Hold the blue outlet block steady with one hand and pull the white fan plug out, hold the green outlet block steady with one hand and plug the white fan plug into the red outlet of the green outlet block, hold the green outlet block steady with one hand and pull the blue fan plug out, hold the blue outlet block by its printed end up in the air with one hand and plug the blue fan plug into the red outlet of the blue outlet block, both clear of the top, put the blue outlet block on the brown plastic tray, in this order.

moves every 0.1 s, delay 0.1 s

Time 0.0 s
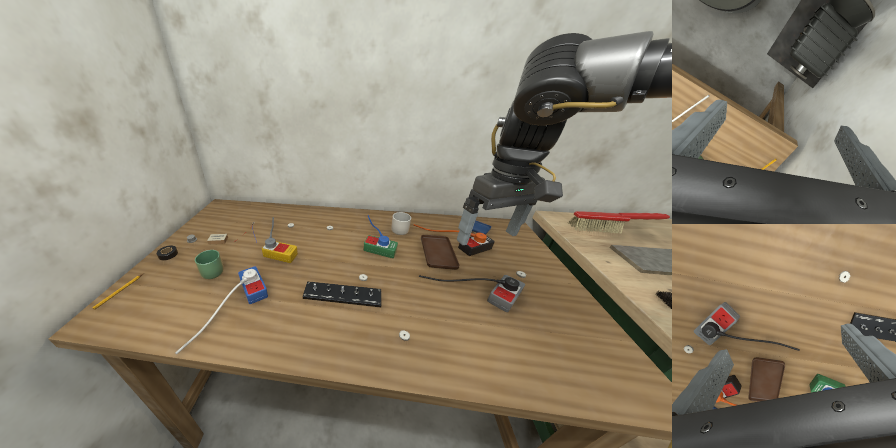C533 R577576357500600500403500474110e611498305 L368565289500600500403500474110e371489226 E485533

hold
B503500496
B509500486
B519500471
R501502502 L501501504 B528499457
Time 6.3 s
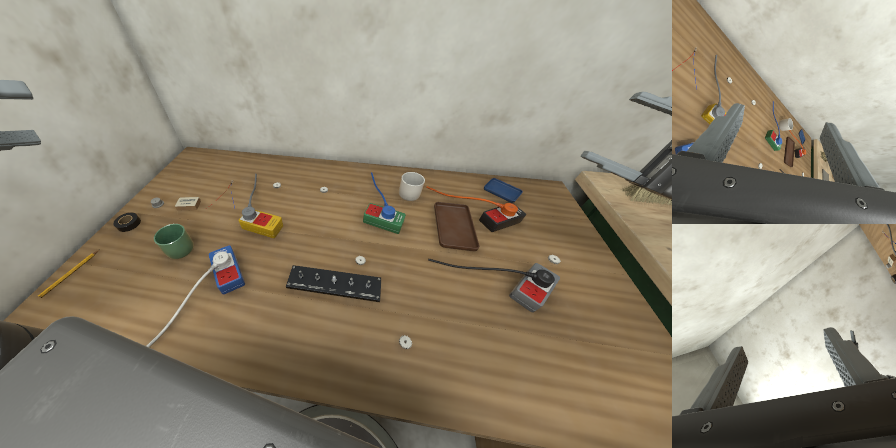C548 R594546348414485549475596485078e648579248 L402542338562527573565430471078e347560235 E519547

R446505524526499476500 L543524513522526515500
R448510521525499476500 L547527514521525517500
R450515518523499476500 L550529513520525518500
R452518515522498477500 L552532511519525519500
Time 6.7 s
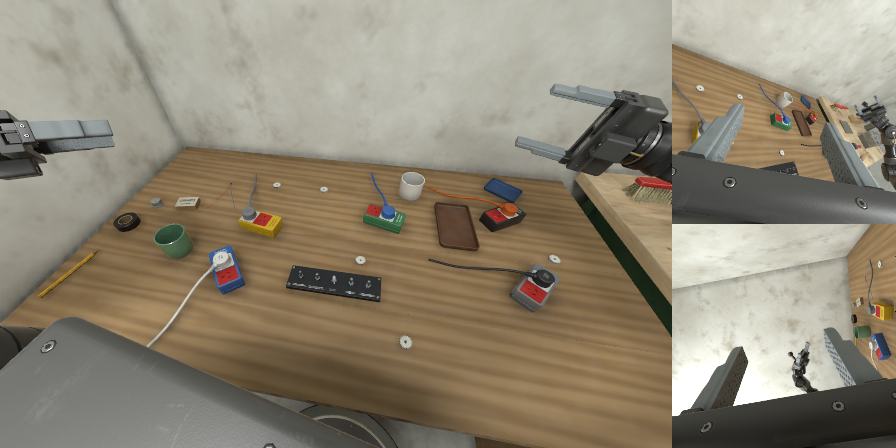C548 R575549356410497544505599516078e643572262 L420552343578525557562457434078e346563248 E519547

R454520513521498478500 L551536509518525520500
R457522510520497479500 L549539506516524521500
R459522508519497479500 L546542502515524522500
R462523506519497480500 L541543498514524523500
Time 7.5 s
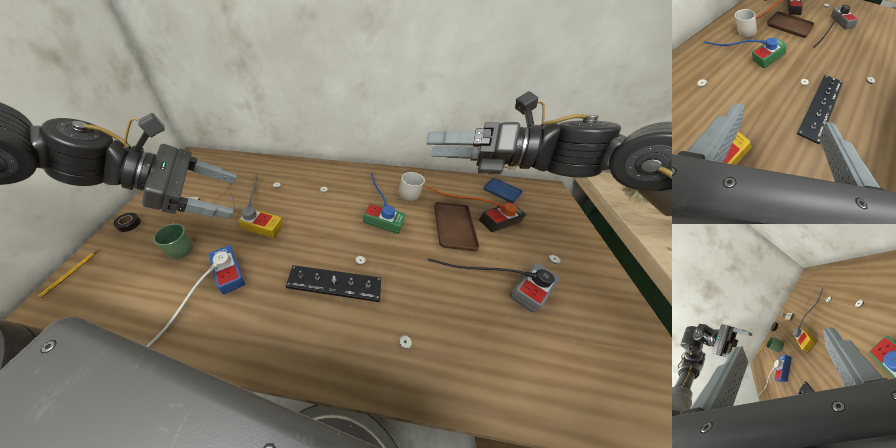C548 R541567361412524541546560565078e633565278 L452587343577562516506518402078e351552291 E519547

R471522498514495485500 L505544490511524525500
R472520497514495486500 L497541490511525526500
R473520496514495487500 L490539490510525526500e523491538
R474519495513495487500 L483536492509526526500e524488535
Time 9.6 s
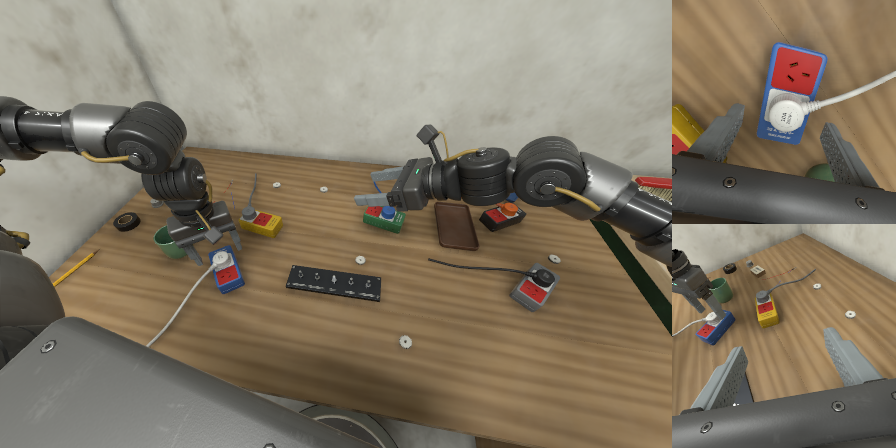C548 R515587356420544541546501589078e620563290 L432625338500600500413500452078e376537326 E519547

L497523502500499500500
L498520501
L499514501500500500500
L499508501
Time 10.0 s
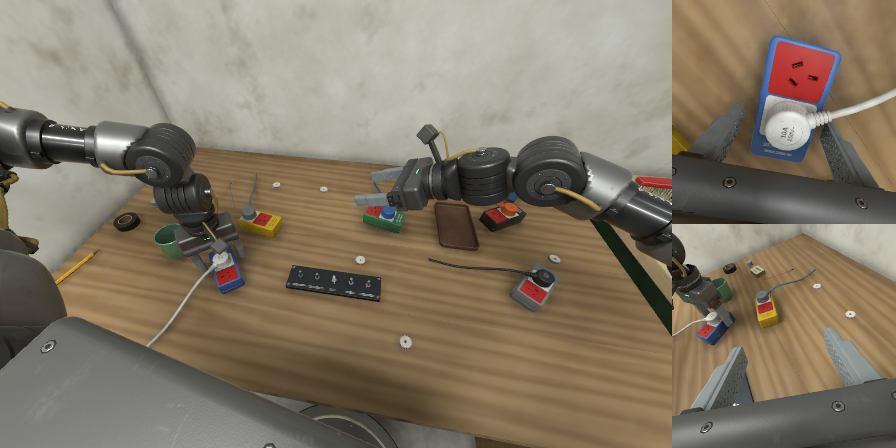C548 R515587356420544541546501589078e620562290 L431633339500600500413500451078e377541327 E519547

L500503500
hold
L500500500
L500500500
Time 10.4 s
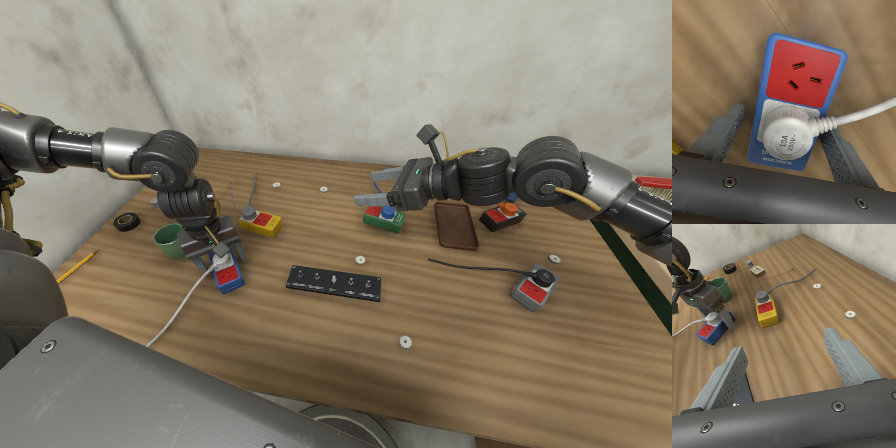C548 R515587356420544541546501589078e620563290 L430634339500600500413500451078e377541327 E519547

L500500500500500500460
L500500500500500500460
L500500500500500500460
L500500500500500500460
L500500500500500500490
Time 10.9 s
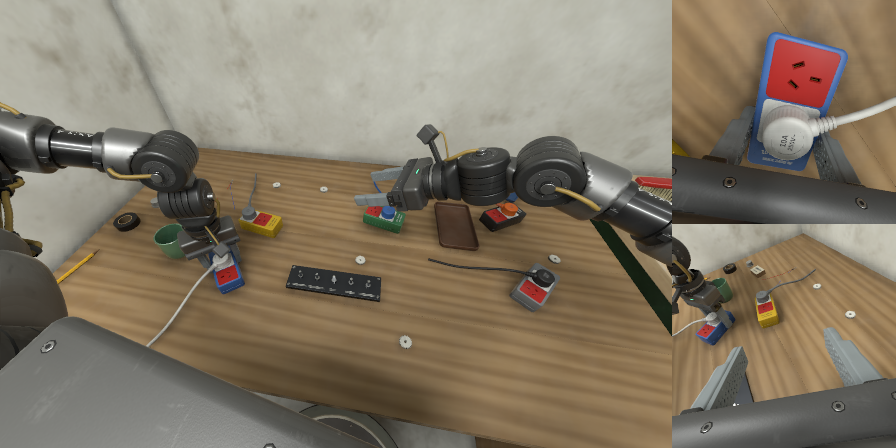C548 R515587356420544541546501589078e620563290 L430634339500600500413500451055e377541327 E519547

L500500500500500500490
L500499499500500500490
L500494499
L500487500
L500475500
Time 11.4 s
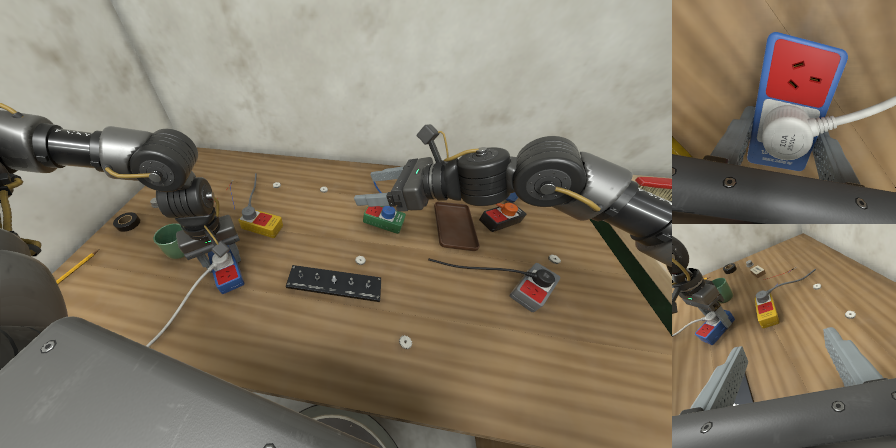C548 R515587356420544541546501589078e620563290 L430631339500600500413500451055e376540326 E519547

L501464499
L501456500e496476491
L501455500500498500500e500469490
L505461502500492500500e505470494
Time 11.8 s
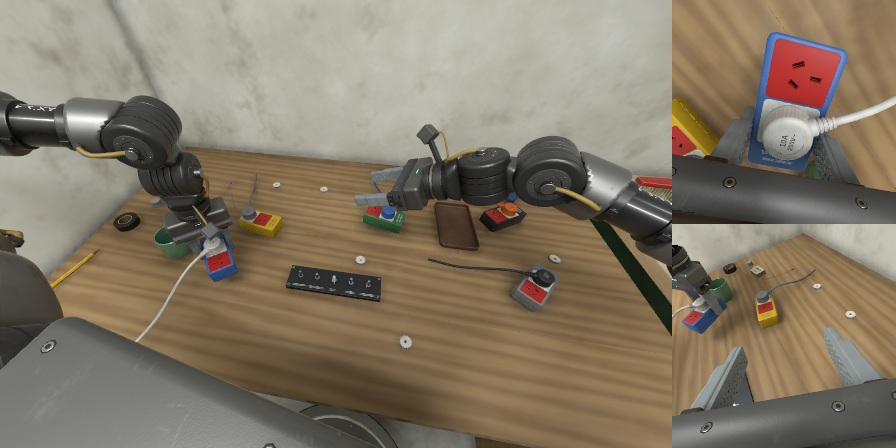C548 R515587356420544541546501589078e620562290 L431616339500600500413500450055e375531323 E519547

L509469504500484500500e511470498
L515481508499472500500e518474505
L520490511499463500500e522481511
L524497512500458500500e524488515
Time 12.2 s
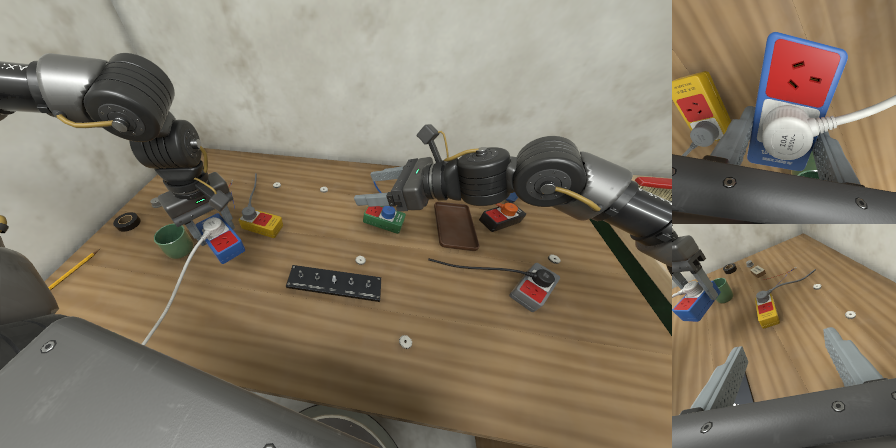C548 R515587356420544541546501589078e620563290 L437607343500600500443500418055e381521324 E519547

L525499513500455500500e525492516
L525499512500455499500e525495515
L525499512501454499500e524495514
L525499512501454500500e525496514
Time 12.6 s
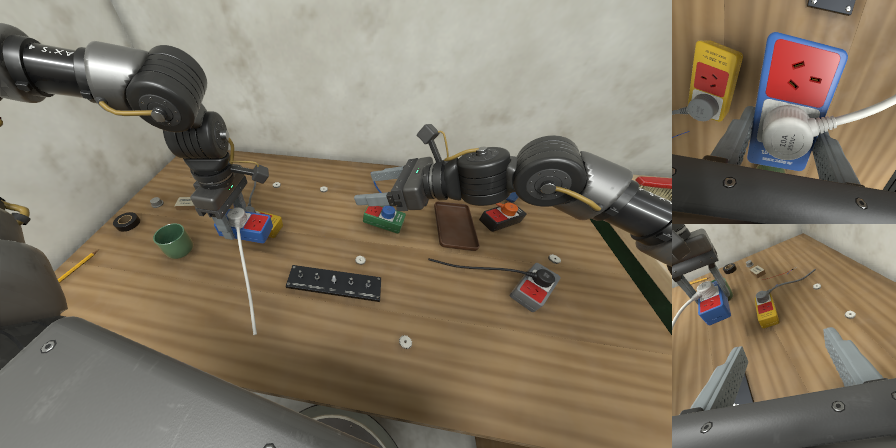C548 R515587356420544541546501589078e620562290 L446607347500600500496500400055e391518331 E519547

L525499513500454500500e524496513
L525499513500454499500
L525500513501453499500
L525500512501454499500
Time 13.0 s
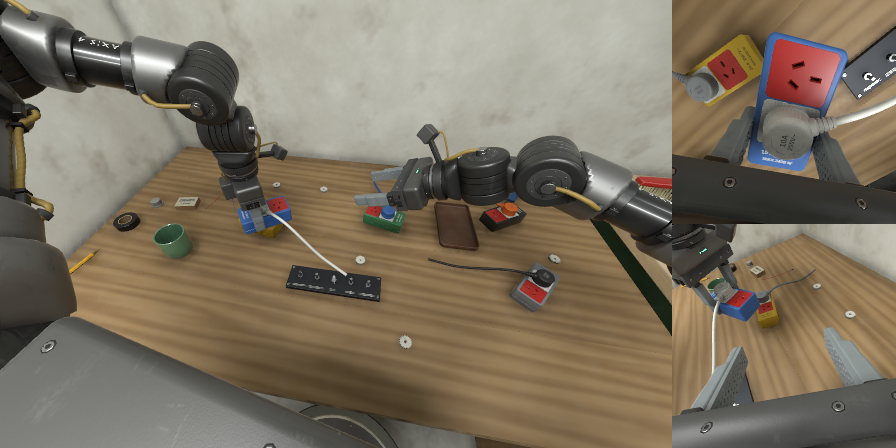C548 R515587356420544541546501589078e620562290 L458607353500600500565500424055e401517336 E519547

L525499512500454500500
L525499513500454500500e525499510
L525500513500454499500e525500509
L525499512501455499500e524501508
